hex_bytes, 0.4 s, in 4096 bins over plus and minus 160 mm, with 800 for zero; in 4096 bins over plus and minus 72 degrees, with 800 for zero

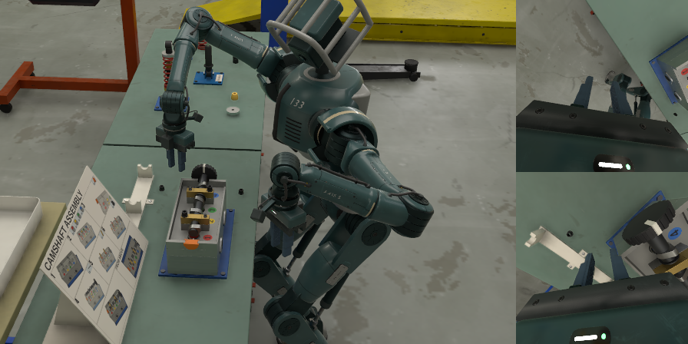R -221 1087 1685, 0 100 -1, 82 0 -57, 29. L 73 987 1196, 0 100 0, -57 0 82, 33. Base. Camera 1229, 1 55 84, 100 -2 0

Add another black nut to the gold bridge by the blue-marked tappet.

8E35409DE80080343ABC3800800800800800800B35800800800
